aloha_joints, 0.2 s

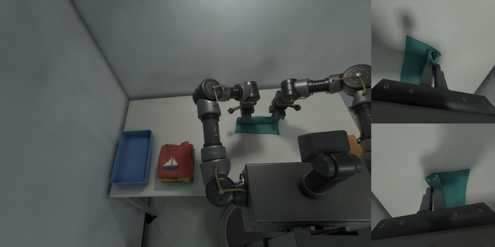R joints 108 7 -121 95 -59 7 88, 559 -82 54, 15 1 -99, -99 2 -15, 6. L joints 108 8 -121 94 -59 7 84, 565 87 56, 15 -1 -99, 99 -2 15, 7. Torso joints 634. Base. Camera -127 278 1074, 55 13 -83, 1 -99 -14
[1.881, 0.138, -2.116, 1.636, -1.025, 0.128, 1.472, 0.07, 1.877, 0.129, -2.108, 1.654, -1.035, 0.115, 1.536, 0.05, 0.634, 0.000, 0.000, 0.000]

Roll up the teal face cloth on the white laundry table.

[1.887, 0.163, -2.117, 1.766, -1.005, -0.078, 1.550, 0.07, 1.884, 0.140, -2.112, 1.778, -1.022, -0.089, 1.622, 0.01, 0.634, 0.000, 0.000, 0.000]
